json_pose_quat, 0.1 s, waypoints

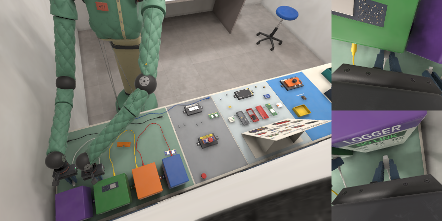R 990 -246 878, 38 11 -92, 27 -96 0, 16. L 987 -98 879, 30 10 -95, 28 -96 -1, 16. Base. Camera 1122 243 1949, -49 6 -87, 4 100 5
{"right": {"position": [0.990, -0.246, 0.878], "rotation": [0.030, -0.970, -0.133, -0.203], "gripper": 0.016}, "left": {"position": [0.987, -0.098, 0.879], "rotation": [0.027, -0.977, -0.137, -0.159], "gripper": 0.016}, "base": [0.000, 0.000, 0.000]}

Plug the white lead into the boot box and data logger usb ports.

{"right": {"position": [0.992, -0.246, 0.876], "gripper": 0.000}, "left": {"position": [0.985, -0.098, 0.877], "rotation": [0.025, -0.976, -0.138, -0.169], "gripper": 0.000}, "base": [0.000, -0.001, 0.000]}
